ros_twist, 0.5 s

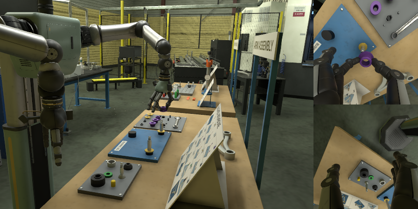R 374 -371 148, -1 0 -100, -71 71 1, 126, tips 0 -75 145, 23 74 147, 0 74 147, -23 74 147. L 545 272 159, -1 1 -100, 64 77 1, 25, tips 0 22 144, 23 -77 145, 0 -21 147, -23 -78 145. Base. Camera 908 -986 499, -29 92 -24, 95 31 3

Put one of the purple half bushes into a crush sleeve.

right_twist: {linear: {x: 0.000, y: -0.001, z: 0.000}, angular: {x: 0.00, y: 0.00, z: 0.00}}
right_gripper: {position: 0.126}
right_thumb: {thumb_x: 0.000, thumb_y: 0.000, thumb_z: 0.000}
right_index: {index_x: 0.000, index_y: 0.000, index_z: 0.000}
right_middle: {middle_x: 0.000, middle_y: 0.000, middle_z: 0.000}
right_ring: {ring_x: 0.000, ring_y: 0.000, ring_z: 0.000}
left_twist: {linear: {x: 0.009, y: -0.038, z: -0.017}, angular: {x: 0.00, y: -0.01, z: -0.16}}
left_gripper: {position: 0.010}
left_thumb: {thumb_x: 0.000, thumb_y: 0.000, thumb_z: 0.000}
left_index: {index_x: 0.000, index_y: 0.000, index_z: 0.000}
left_middle: {middle_x: 0.000, middle_y: 0.000, middle_z: 0.000}
left_ring: {ring_x: 0.000, ring_y: 0.000, ring_z: 0.000}
cmd_vel: {linear: {x: 0.000, y: 0.000}, angular: {z: 0.000}}
